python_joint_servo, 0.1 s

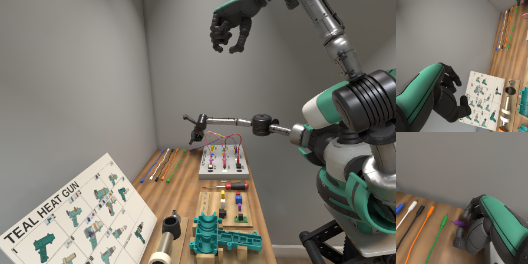R joints 110 49 -103 36 62 -65 99, 679 -644 63, 43 -3 -90, -11 -99 -2, 12, tips 17 28 106, 17 66 108, 6 43 74, -10 40 66, -22 39 60. L joints 161 19 -81 44 102 -100 -14, 480 133 561, 34 20 -92, -72 68 -12, 13, tips 17 -27 107, 17 -66 107, 6 -44 75, -10 -40 66, -21 -39 59. Torso joints 175. Base. Camera 496 760 536, 9 -96 -27, -100 -8 -5
right.servo_j([1.926, 0.863, -1.802, 0.629, 1.090, -1.136, 1.733])
right.gripper.move(0.012)
right.move_thumb(0.017, 0.028, 0.106)
right.move_index(0.017, 0.066, 0.108)
right.move_middle(0.006, 0.043, 0.074)
right.move_ring(-0.010, 0.040, 0.066)
right.move_little(-0.022, 0.039, 0.060)
left.servo_j([2.812, 0.326, -1.417, 0.767, 1.781, -1.752, -0.247])
left.gripper.move(0.013)
left.move_thumb(0.017, -0.027, 0.107)
left.move_index(0.017, -0.066, 0.107)
left.move_middle(0.006, -0.044, 0.075)
left.move_ring(-0.010, -0.040, 0.066)
left.move_little(-0.021, -0.039, 0.059)
torso.move(0.175)
base.move(0.000, 0.000, 0.000)

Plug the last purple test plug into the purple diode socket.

right.servo_j([1.864, 0.869, -1.785, 0.586, 1.100, -1.057, 1.709])
right.gripper.move(0.013)
right.move_thumb(0.017, 0.027, 0.106)
right.move_index(0.017, 0.067, 0.108)
right.move_middle(0.006, 0.043, 0.075)
right.move_ring(-0.010, 0.041, 0.066)
left.servo_j([2.812, 0.323, -1.417, 0.764, 1.781, -1.752, -0.248])
left.move_index(0.017, -0.067, 0.107)
left.move_middle(0.006, -0.043, 0.075)
